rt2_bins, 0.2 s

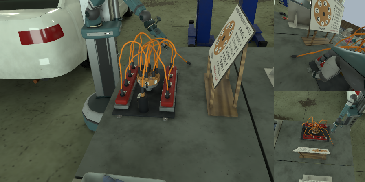R 487 534 1002, -14 26 -95, 89 46 0, 16, tips 15 25 124, 15 69 125, 7 43 74. Base. Camera 2011 433 1660, -84 -6 -55, -2 100 -7

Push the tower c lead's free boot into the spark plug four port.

0 128 128 128 128 128 128 212 128 128 128 128 128 128 128 128 128 154 128 135
